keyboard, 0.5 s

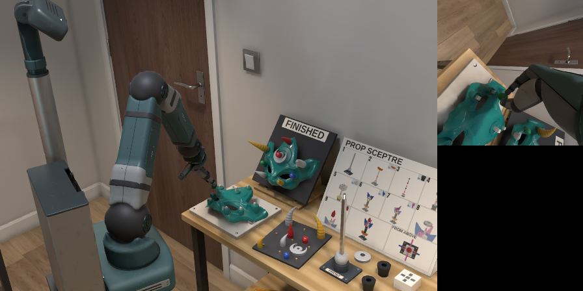R -84 1014 1699, 56 82 7, -42 21 88, 5, tips 16 32 124, 16 59 126, 6 45 62. Base. Camera 1906, -3 46 89, 100 6 0

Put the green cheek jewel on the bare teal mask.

> a3 f10 s1 i1 e1 j1 x5
